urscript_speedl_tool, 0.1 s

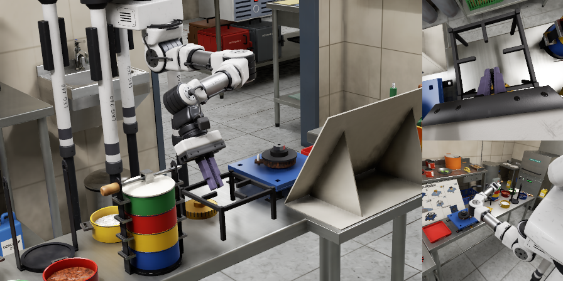R -26 663 1543, 34 83 -44, -79 0 -61, 8. Camera 760, -2 34 94, 100 5 0

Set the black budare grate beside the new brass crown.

speedl(in_tool([0.000, 0.000, 0.000, 0.00, 0.00, 0.00]), a=5)
rq_move(255)
